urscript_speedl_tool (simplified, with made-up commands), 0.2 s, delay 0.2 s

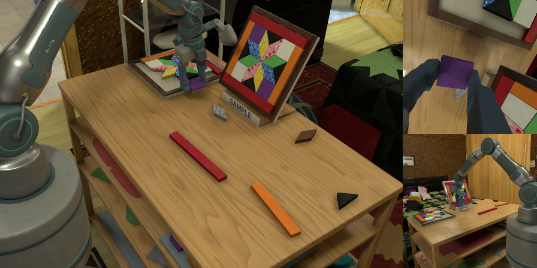R 11 743 1269, 18 98 12, 82 -22 53, 54. Base. Camera 840, 1 61 79, 100 -2 0

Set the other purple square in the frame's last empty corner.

speedl(in_tool([0.258, -0.014, 0.069, 0.00, 0.00, 0.00]), a=5)
rq_move(113)
set_base([0.000, 0.000, 0.00])
